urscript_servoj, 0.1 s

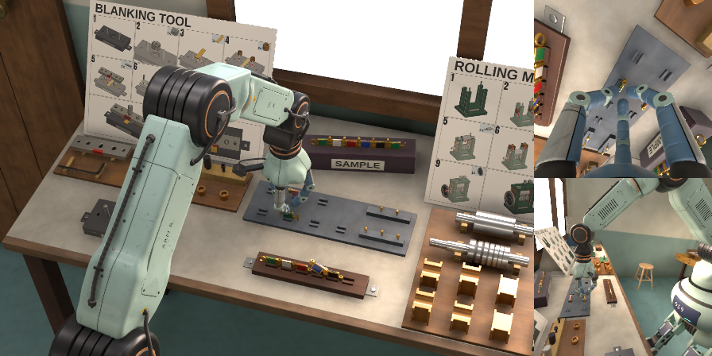R joints 17 39 89 4 44 -11, 511 -163 852, 0 0 -100, 99 -15 0, 13, tips 0 -15 146, 12 7 147, -12 7 146. Torso joints 255. Camera -641 -396 2171, 67 16 -73, 18 -98 -5
servoj([0.2978, 0.6728, 1.5560, 0.0707, 0.7690, -0.1994])
rq_move(232)
set_thumb([0.000, -0.015, 0.146])
set_index([0.012, 0.007, 0.147])
set_middle([-0.012, 0.007, 0.146])
set_torso([0.255])

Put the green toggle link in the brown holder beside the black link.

servoj([0.2981, 0.6725, 1.5567, 0.0712, 0.7679, -0.2002])
rq_move(215)
set_thumb([0.000, -0.019, 0.146])
set_index([0.017, 0.010, 0.147])
set_middle([-0.017, 0.010, 0.146])
